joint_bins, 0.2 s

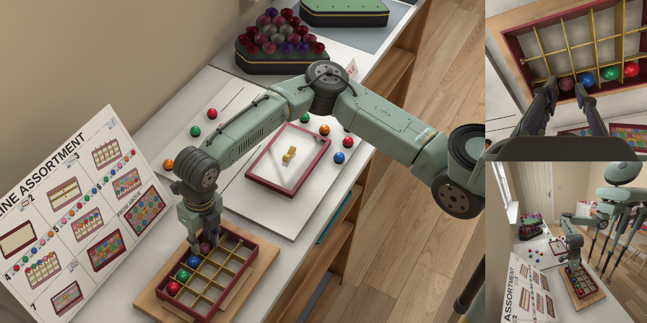R joints 14 99 -89 93 99 -91 -85, 681 297 68, 0 0 -100, 27 96 0, 32. Torso joints 606. Base. Camera 221 900 1183, 34 -57 -75, -86 -51 0

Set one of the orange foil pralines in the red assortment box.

128 130 131 127 130 125 128 68 128 128 128 128
